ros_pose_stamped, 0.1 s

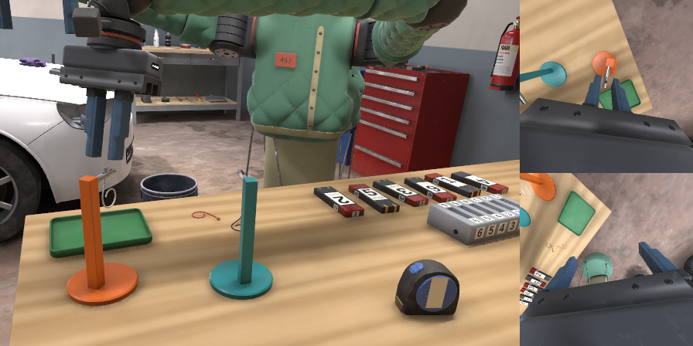R 807 -352 325, 0 0 -100, 0 -100 0, 110. L 970 -141 186, 26 -1 -97, -3 -100 0, 20. Camera 1415 145 340, -93 -18 -33, -22 97 6
right_pose: {position: {x: 0.8071, y: -0.3524, z: 0.3253}, orientation: {x: -1.000, y: 0.000, z: 0.001, w: 0.000}}
right_gripper: {position: 0.1100}
left_pose: {position: {x: 0.9705, y: -0.1411, z: 0.1865}, orientation: {x: 0.992, y: -0.015, z: 0.129, w: 0.002}}
left_gripper: {position: 0.0197}

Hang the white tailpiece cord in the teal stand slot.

right_pose: {position: {x: 0.8070, y: -0.3524, z: 0.3254}, orientation: {x: -1.000, y: 0.000, z: 0.001, w: 0.000}}
left_pose: {position: {x: 0.9732, y: -0.1415, z: 0.1749}, orientation: {x: 0.992, y: -0.015, z: 0.129, w: 0.002}}
